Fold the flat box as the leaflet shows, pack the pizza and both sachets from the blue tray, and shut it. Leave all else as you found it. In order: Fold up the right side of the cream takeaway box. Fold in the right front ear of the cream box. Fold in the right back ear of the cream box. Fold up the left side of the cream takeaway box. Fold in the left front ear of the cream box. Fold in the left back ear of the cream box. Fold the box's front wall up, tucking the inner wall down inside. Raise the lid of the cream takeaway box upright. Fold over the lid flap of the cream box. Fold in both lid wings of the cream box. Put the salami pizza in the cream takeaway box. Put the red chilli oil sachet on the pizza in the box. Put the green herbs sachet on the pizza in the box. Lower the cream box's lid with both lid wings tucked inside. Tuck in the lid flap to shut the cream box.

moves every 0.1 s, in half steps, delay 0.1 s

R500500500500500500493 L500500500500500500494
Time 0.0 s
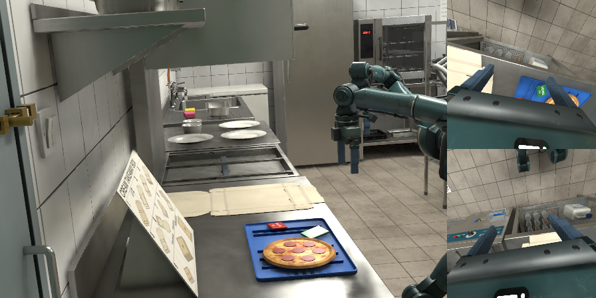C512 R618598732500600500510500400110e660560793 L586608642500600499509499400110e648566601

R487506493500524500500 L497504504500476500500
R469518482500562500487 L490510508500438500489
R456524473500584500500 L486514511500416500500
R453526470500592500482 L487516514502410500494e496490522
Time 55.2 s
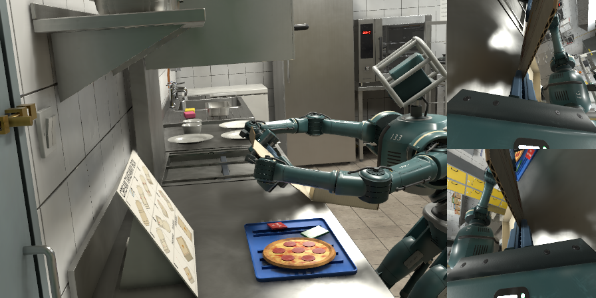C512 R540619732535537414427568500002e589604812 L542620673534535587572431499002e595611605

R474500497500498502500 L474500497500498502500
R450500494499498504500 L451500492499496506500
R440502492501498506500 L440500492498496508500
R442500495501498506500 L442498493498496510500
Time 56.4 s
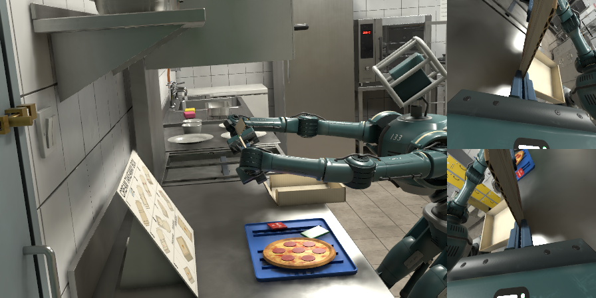C512 R518615729523546414407538495002e578601789 L522616670514546588592462505002e587604618

R512492502500500531500e522488553 L513490498498500532500
R512492502501498527500 L513490498499500528500
R508496502500498518500 L509494498499500518500
R504500503500500508500 L504498499498500510500
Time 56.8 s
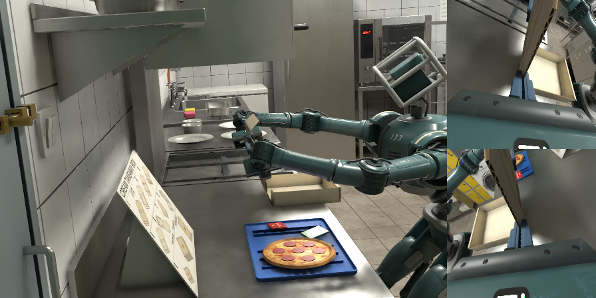C512 R520613729513549414401516494002e583599801 L524614670503549587598484506002e594605607

hold
hold
hold
R502500500504516499500 L504500501496474499500
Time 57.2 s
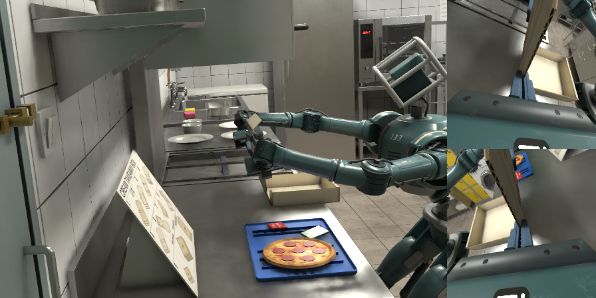C512 R520613729512549414401514494002e584599801 L524614670502549587599485506002e595605606

R506500501506534499500 L508500502492448500500e561488426
R510498500508540502500 L516496503490438500500
R508498500508542502500 L513498505490436500500
R506500499508542500500 L511500506490434498500
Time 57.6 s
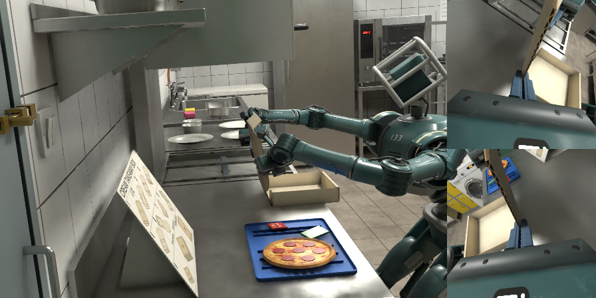C512 R521613729492552415403514518002e590597810 L526614671471554579590486542002e605603594

R506498499508540500500 L511498506490438498500e540438481
R506500499506540499500 L509498508490442498500
R505500497506538499500e528452512 L506500509490444498500
R503500496508538500500 L504500511490442498500
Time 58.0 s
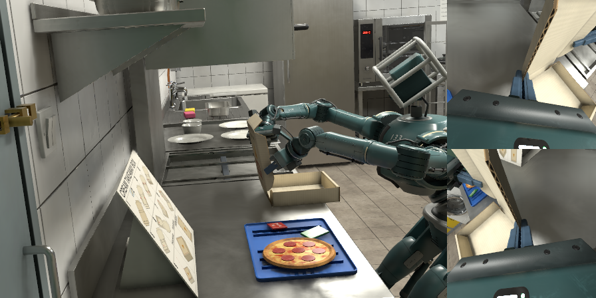C512 R523613729464556425414513550002e599588819 L528614672437559550557491582002e615589590

R505498495508540502500 L504500511490438498500
R505500493506540501500 L504500511491436496500
R505500493506540499500e521422467 L500500512491434496500
R505500493508542500500e514432462 L498502512490432498500
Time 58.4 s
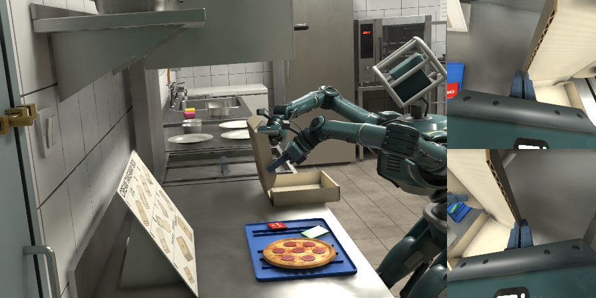C512 R524613728443559443434510575002e605573815 L529614674422562510511498599002e608577602

R503500493508542500500e501454464 L498502512490434498500
R502502492508542500500e486474465 L496500511490434498500
R500502492508542500500e481480460 L496502511492432498500
R499500494506536501500 L498502510492442498500
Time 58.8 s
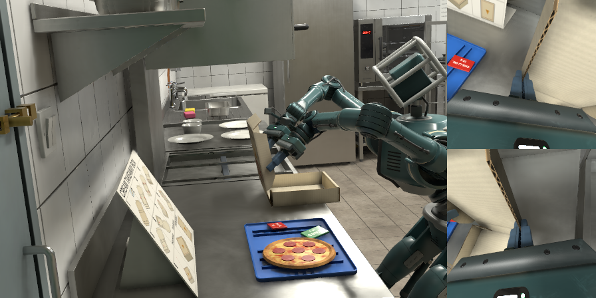C512 R525612727428561467462505592002e604565807 L528614677428561467462505592002e597568626

R499500496504522501500 L501502506496466499500
R498500498504516501500 L504502503502496498500
R499502496506534499500 L503500496506530499500
R498500491510554500500 L503500493508554500500
